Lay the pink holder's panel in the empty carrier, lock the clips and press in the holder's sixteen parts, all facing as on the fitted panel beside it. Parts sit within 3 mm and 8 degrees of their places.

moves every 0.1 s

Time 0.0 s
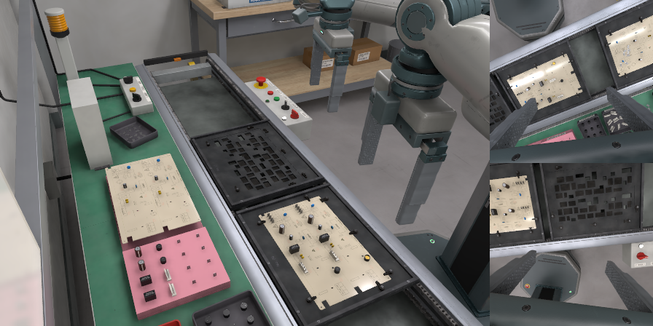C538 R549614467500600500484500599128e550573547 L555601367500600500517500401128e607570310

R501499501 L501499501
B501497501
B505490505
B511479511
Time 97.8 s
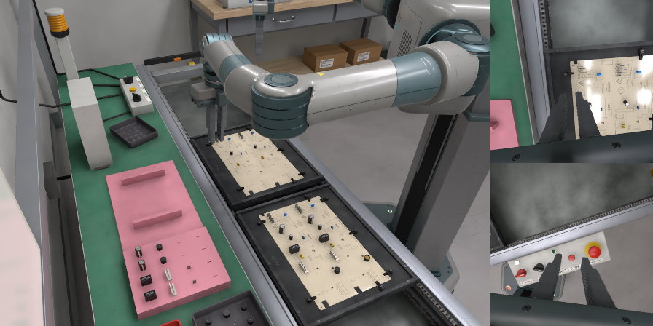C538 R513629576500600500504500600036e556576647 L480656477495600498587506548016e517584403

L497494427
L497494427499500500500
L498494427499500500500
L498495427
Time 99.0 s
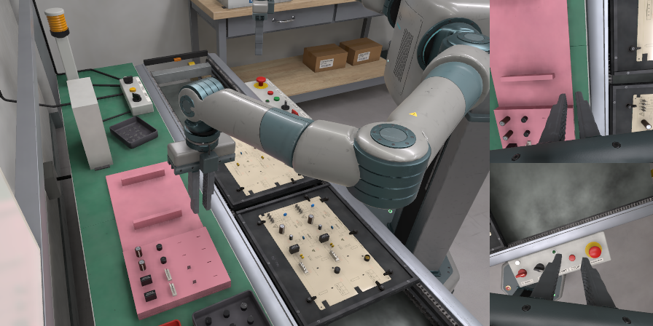C538 R513629575500600500504500600036e556576647 L476652404493600497588508547016e551582360

L497494427e525497481
L497494428e523497486
L498495430499500501500e520500487
L498501439e515502491
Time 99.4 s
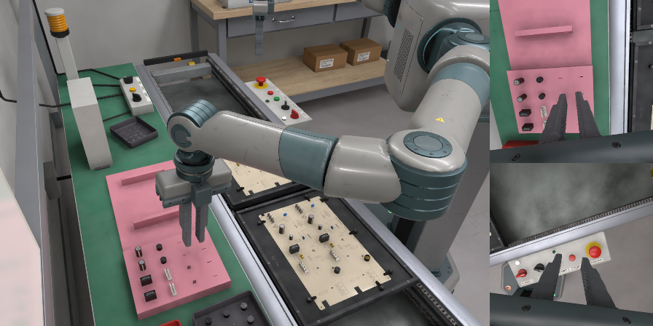C538 R513629575500600500504500600036e556576647 L475650380492600497588509546016e560581353

L499506452e510503494
L499507471
L500504486
hold
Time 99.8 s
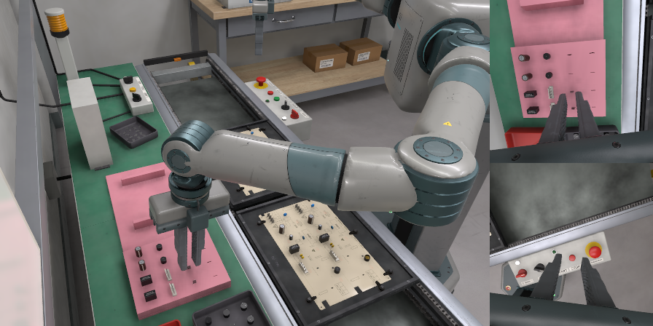C538 R513629575500600500504500600036e556576647 L474653370492600497588509546016e563582352

hold
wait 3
L501498502
L501498503
hold
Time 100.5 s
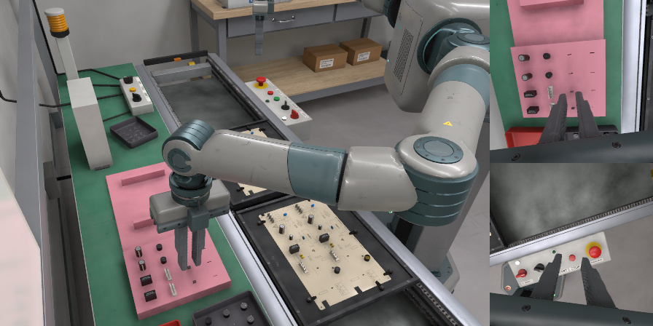C538 R513629575500600500504500600036e556576647 L474653370492600496588509546016e563582352

hold
hold
L501508501
L501515501
L501518501
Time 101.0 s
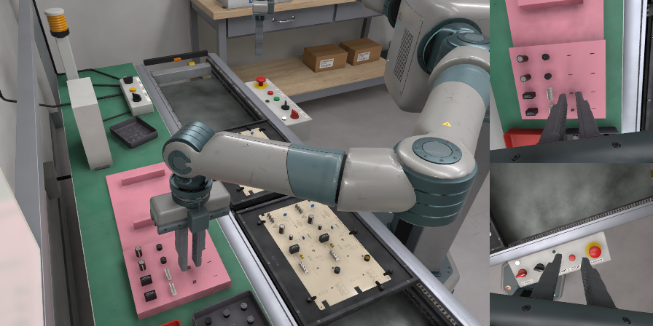C538 R513629575500600500504500600036e556576647 L474655370492600496588509546016e563583352

L501512500
L501506500
hold
hold
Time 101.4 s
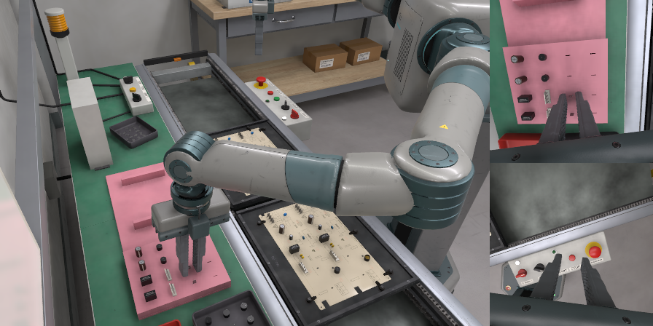C538 R513629575500600500504500600036e556576647 L474658370492600496588509546016e562584352

L501500500500500500483
hold
hold
hold
hold
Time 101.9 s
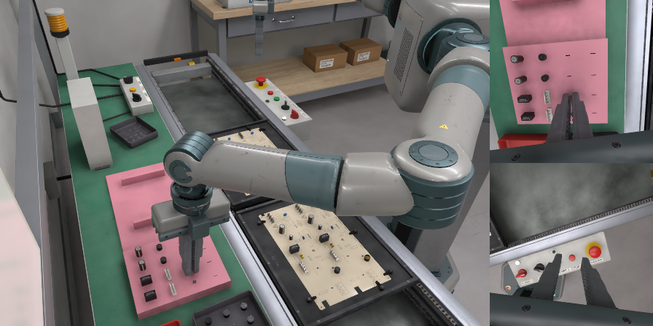C538 R513629575500600500504500600036e556576647 L474658370492600496588509546005e562584352

hold
L501497501
L501494501
L501490501
L501485502
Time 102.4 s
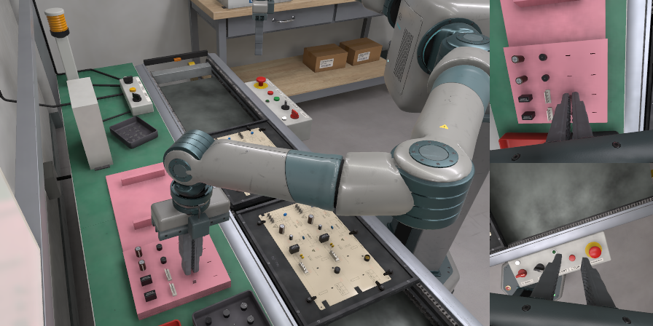C538 R513629575500600500504500600036e556576647 L474657370492600496588509546005e562583352

L502481512
L502480526
L503486545
L504493560
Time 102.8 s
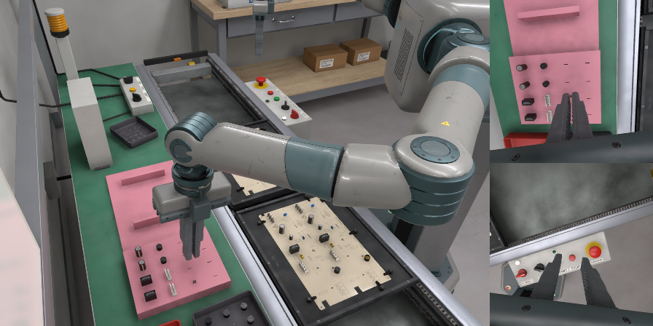C538 R513629575500600500504500600036e556576647 L475651377492600496588509546005e561582352

L505499570500500499500e476498515
L505502573e472499518
L506503573e470499521
L506504573501499499500e469501523
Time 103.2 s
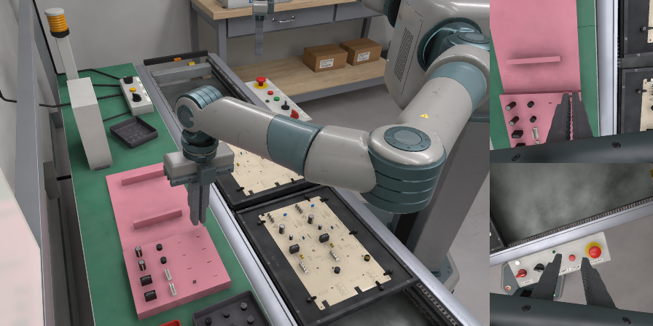C538 R513629575500600500504500600036e556576647 L476652397492600495588509547005e553581358

L506504573
L506503573
L506503573501500499500
L505503572
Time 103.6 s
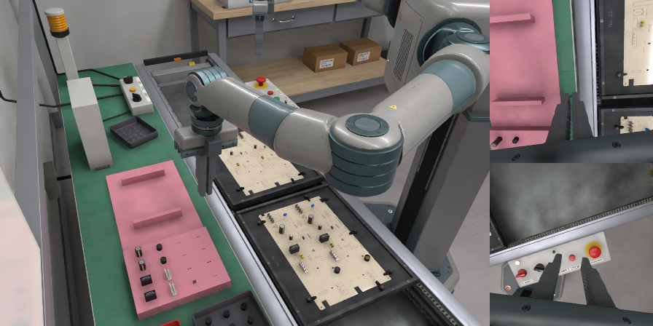C538 R513629575500600500504500600036e556576647 L478653425493600496588508547005e542582367

L505504572501500499500e464502538
L505504572501499499500
L506503573
L506503573
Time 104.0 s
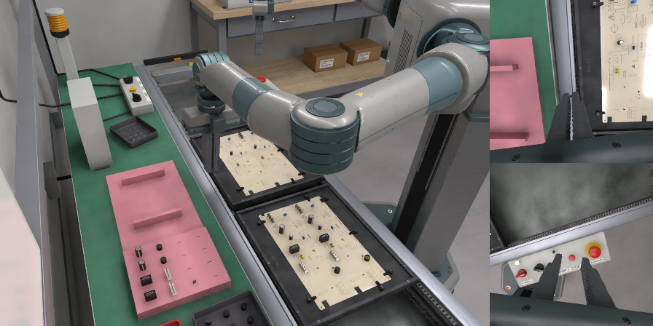C538 R513629575500600500504500600036e556576647 L479655446494600496588507548005e530583380

L506503573501500500500
L505504572
L505503572501500499500e471503556
L505505569501499499500
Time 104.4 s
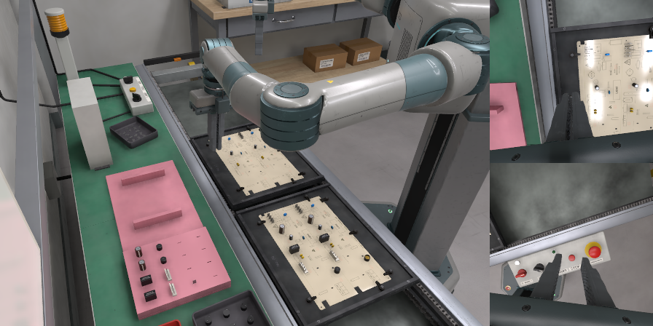C538 R513629575500600500504500600036e556576647 L481656470495600497587506548005e520584398

L505512557
L504519540
L503518522
hold
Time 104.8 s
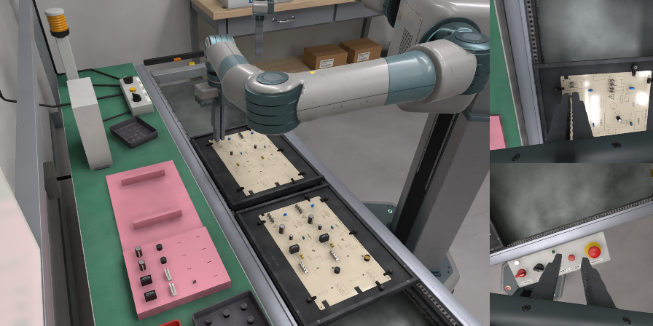C538 R513629576500600500504500600036e556576647 L482662489496600497587505549005e514587411

hold
hold
hold
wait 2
L501499498
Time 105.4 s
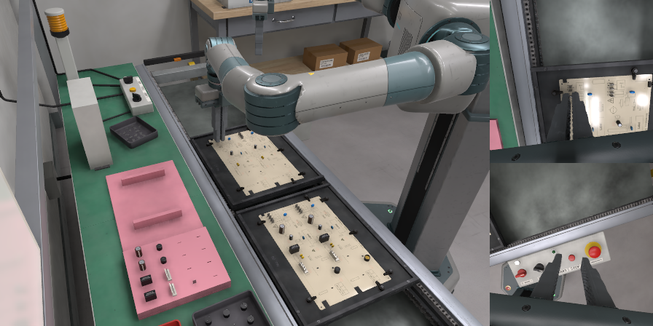C538 R513629576500600500504500600036e556576647 L482662490496600497587505549005e514588412

hold
L501499498
hold
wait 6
L501503499
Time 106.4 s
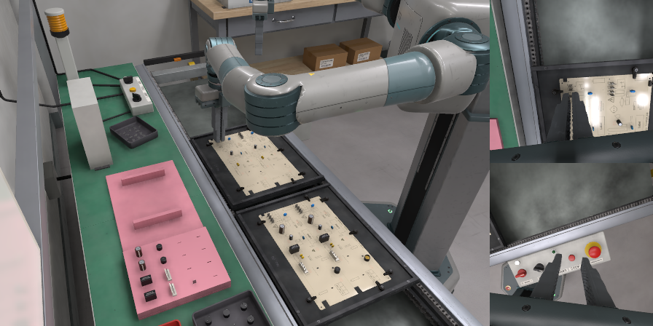C538 R513629576500600500504500600036e556576647 L482662489496600497587505549005e514588411

L501506499
L501508499
L501506499
L501505500
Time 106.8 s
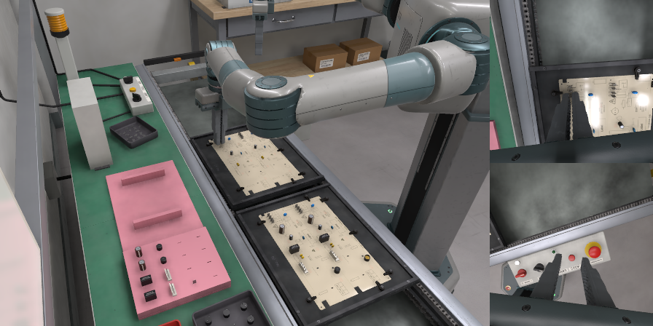C538 R513629576500600500504500600036e556576647 L482665489496600497587505549005e515589412

L501504500
L501504500
L501503499
L501503499
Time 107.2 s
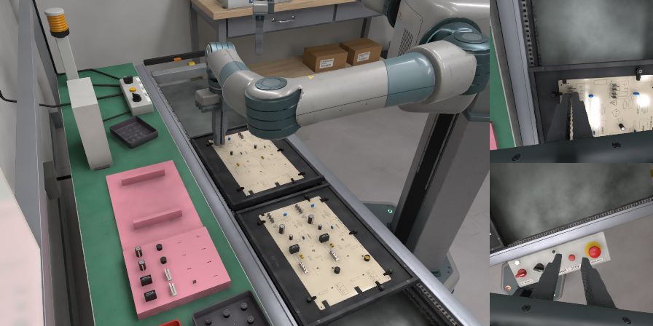C538 R513629575500600500504500600036e556576647 L482666489495600497587505549005e515590412

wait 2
L501502499
L501501499500500500514
L501500499500500500505
hold
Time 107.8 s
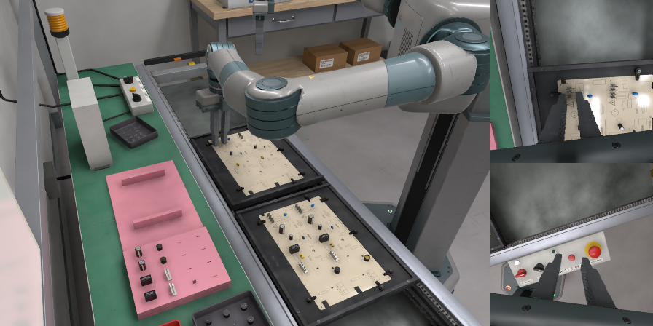C538 R513629576500600500504500600036e556576647 L482666489495600498587505549009e515590411

hold
hold
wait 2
L501494499
L501486498
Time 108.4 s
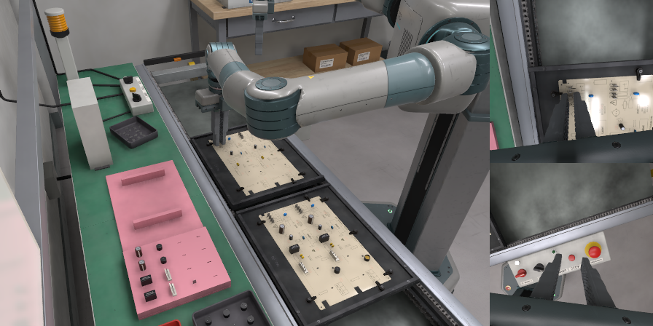C538 R513629576500600500504500600036e556576647 L482666489495600497587505549009e515590411

L501476490
L501471479500500500507
L500476461
L499484445501501499500
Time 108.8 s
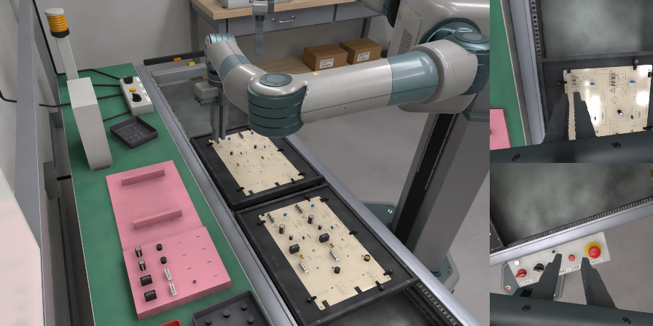C538 R513629576500600500504500600036e556576647 L482658484495600498587505549009e516585406

L499492434
L499495429
Re498501498 L500495429e530495449
L499495429500500499500e531493452
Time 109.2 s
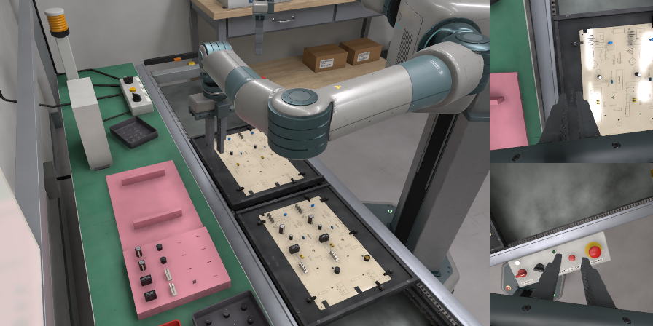C538 R513629575500600500504500600036e556576647 L481656461496600499587504548016e525584388

L499495430e531495457
L499495430500501499500
L499495430
L500495429500501499500
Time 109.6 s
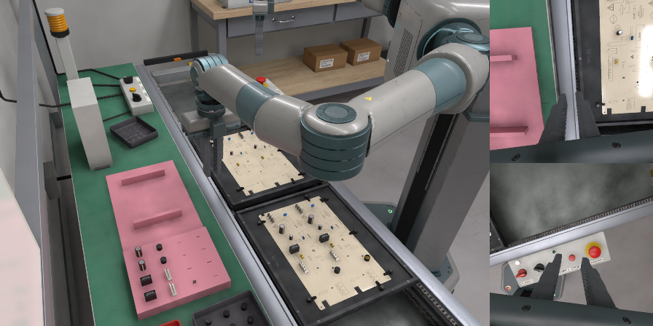C538 R513629575500600500504500600036e556576647 L480654438497600499588503548016e537583373

L500495430
L499495430500500499500
L499495430
L499495430e528497477
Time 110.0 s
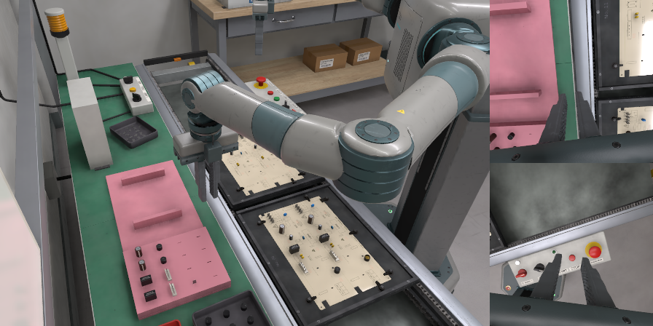C538 R513629575500600500504500600036e556576647 L480653414498600500588502547016e548583362

L500495430500500499500e526496480
L500495430
L499494430
L499495430500501500500
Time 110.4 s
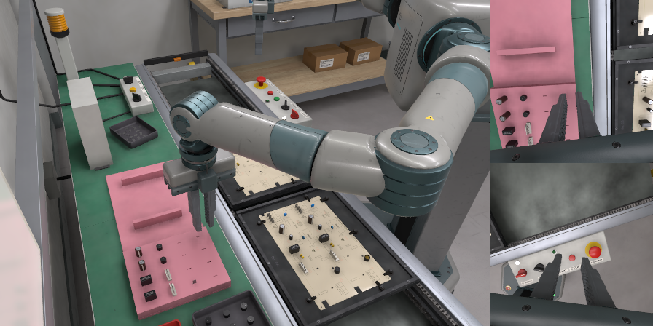C538 R513629575500600500504500600036e556576647 L479651391499600500588501547016e557582355

L499495430
L499496432
L500501442499500499500
L500506455
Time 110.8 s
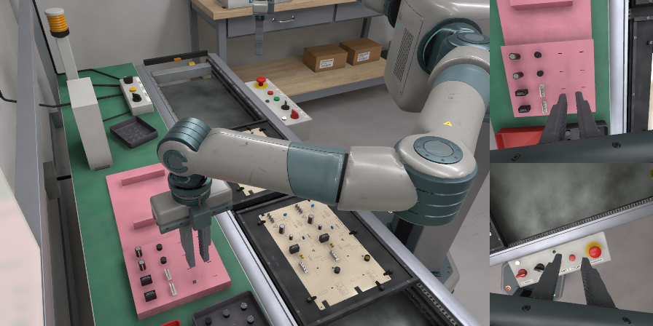C538 R513629575500600500504500600036e556576647 L478651368500600501589500546016e563582352

L500507473
hold
hold
hold
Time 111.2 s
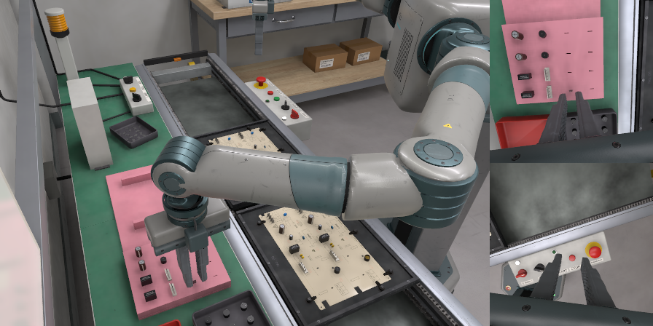C538 R513629575500600500504500600036e556576647 L478653361500600501589499546016e563583352

hold
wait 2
L501498502
hold
hold
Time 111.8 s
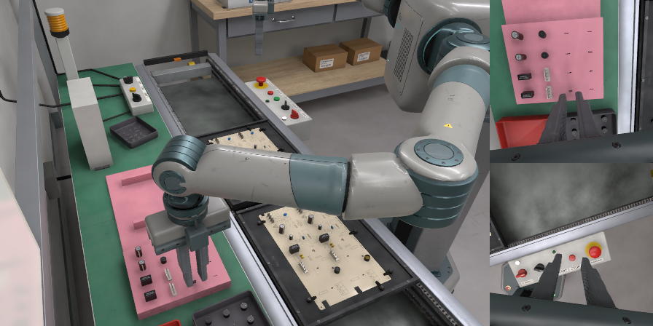C538 R513629575500600500504500600036e556576647 L478653361500600500589500546016e563583351

hold
L501509501
L501517501
L501519501
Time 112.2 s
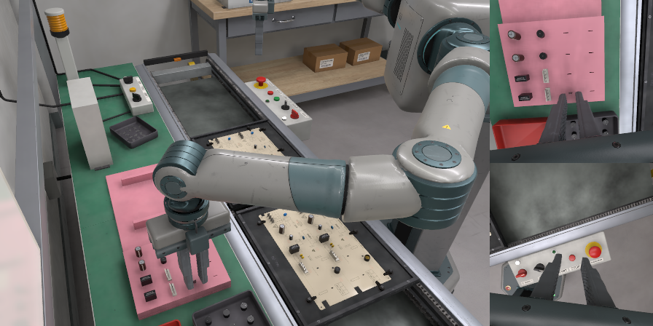C538 R513629575500600500504500600036e556576647 L478655362500600500589500546016e563583352

L501513501
L501506501
hold
hold
hold
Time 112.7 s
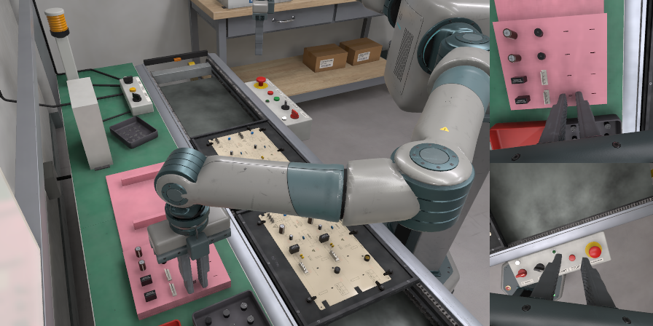C538 R513629575500600500504500600036e556576647 L478658362500600500589500546017e563585352

L501500501500500500483
hold
hold
hold
hold
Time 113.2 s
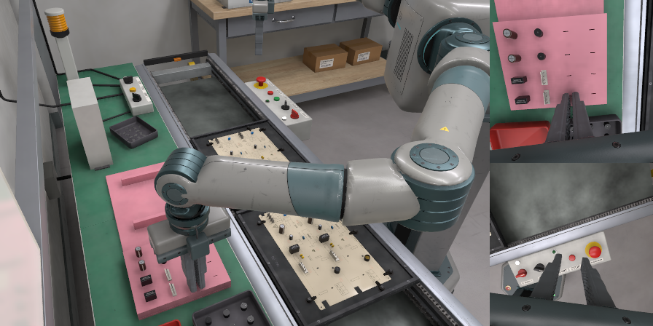C538 R513629575500600500504500600036e556576647 L478658362500600500589500546005e563585352

hold
L501498500
L501495500
L501490500
L501485502e498493501
L502481512e497491501
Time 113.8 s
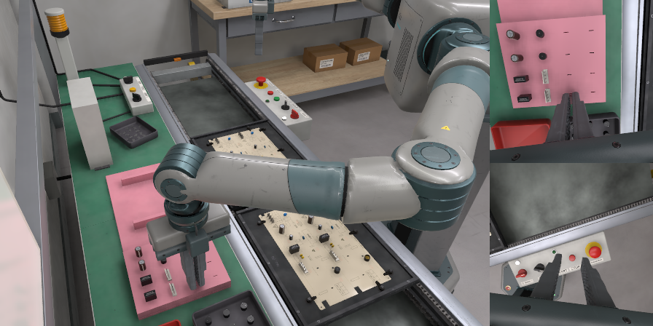C538 R513629575500600500504500600036e556576647 L478656362500600500589500546005e563584352

L502479525
L502485543
L503492558
L503500567
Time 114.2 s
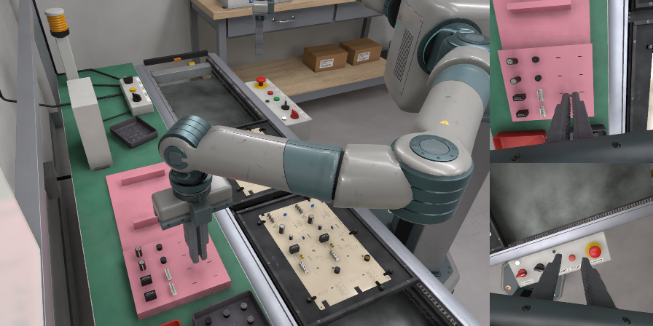C538 R513629575500600500504500600036e556576647 L478651373500600500589500547005e561582352

L504502570
L503503571
L503502570501499500500e475500517
L503503570e472500520
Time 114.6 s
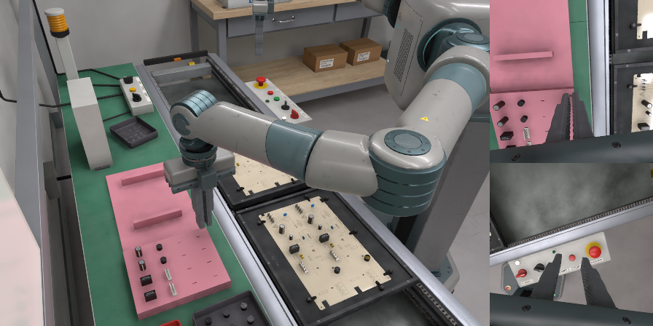C538 R513629575500600500504500600036e556576647 L479653396500600499588500547005e555582357

L504503570e471500522
L504503570e469503525
L504503570e467501528
L504503570
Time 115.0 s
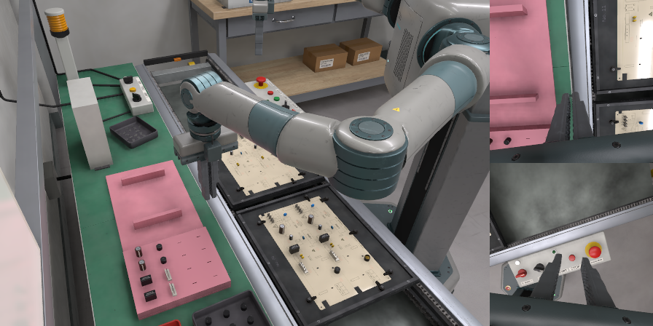C538 R513629575500600500504500600036e556576647 L480654420500600500588500547005e545582364

L503503570
L503502570501499500500
L503503570
L504503570
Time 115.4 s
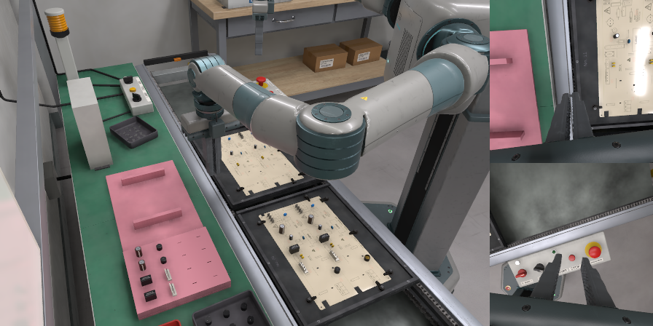C538 R513629575500600500504500600036e556576647 L481655446500600500588500548005e534583376

L504503570
L504503570
L503503570e469503552
L503503570e471503554
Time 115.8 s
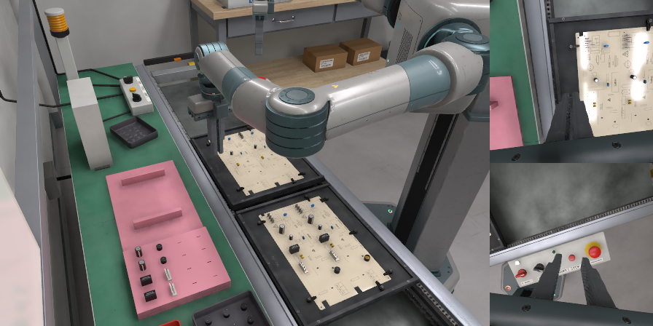C538 R513629575500600500504500600036e556576647 L482657466500600500588500548005e523585392

L503504567500499501500e474502554
L503512554
L503518538
L502517520
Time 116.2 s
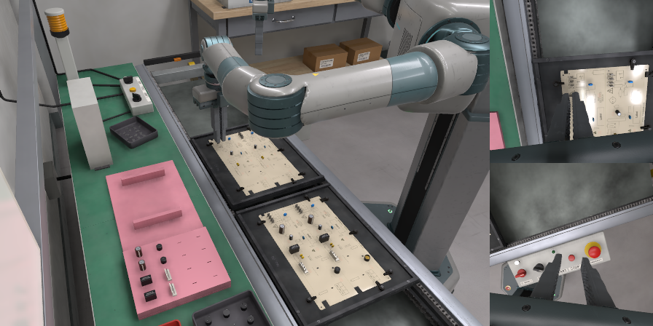C538 R513629576500600500504500600036e556576647 L483661487500600499587500549005e516586408

L501510508501500500500
hold
hold
hold
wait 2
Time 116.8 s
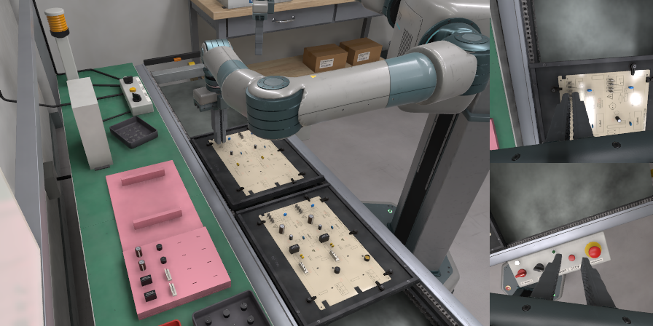C538 R513629575500600500504500600036e556576647 L483663488500600500587500549005e515588409

L501499499
L501499498
hold
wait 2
L501503499
